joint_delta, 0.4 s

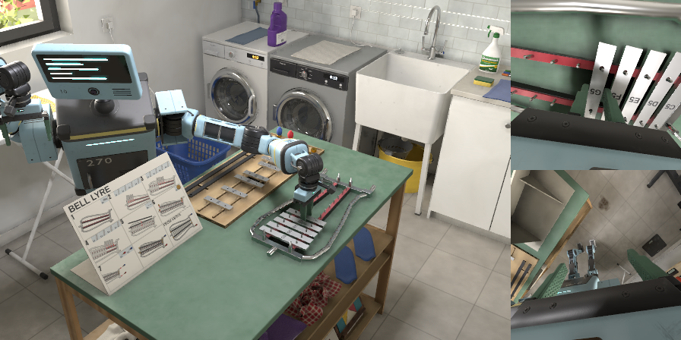R joints 14 140 55 102 -36 102 -131, 361 -238 385, 0 0 -100, 0 -100 0, 110. L joints 103 60 -57 49 -108 99 22, 540 634 39, -1 0 -100, 60 -80 0, 27. Torso joints 379. Base. Camera 1956 20 1145, -82 25 -51, 29 96 0

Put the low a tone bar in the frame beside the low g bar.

L520500500500494519499500 B500500500
